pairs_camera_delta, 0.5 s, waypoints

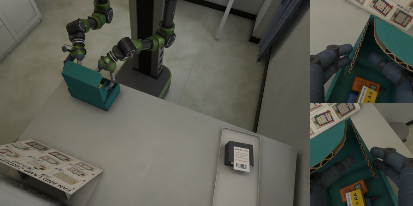R -439 -155 1141, -39 90 21, -75 -44 49, 26, tips 0 -20 142, 12 22 145, -12 25 145. L -269 -85 1109, -29 94 19, -95 -26 -17, 26, tips 0 19 142, 12 -22 145, -12 -25 145. Base. Camera 1904, 4 -49 -87

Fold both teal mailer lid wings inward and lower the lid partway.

R: position x=+1 y=-1 z=+4 rotation rx=+2.8 ry=-8.6 rz=-9.0 grip=-2 thumb thumb_x=+0 thumb_y=+0 thumb_z=+0 index index_x=+0 index_y=+0 index_z=+0 middle middle_x=+0 middle_y=-3 middle_z=-1 | L: position x=+1 y=-1 z=+4 rotation rx=-1.3 ry=+9.1 rz=+8.5 grip=-2 thumb thumb_x=+0 thumb_y=+0 thumb_z=+0 index index_x=+0 index_y=+0 index_z=+0 middle middle_x=+0 middle_y=+3 middle_z=+0 | base forward=+0 left=+0 turn_left=+0.0
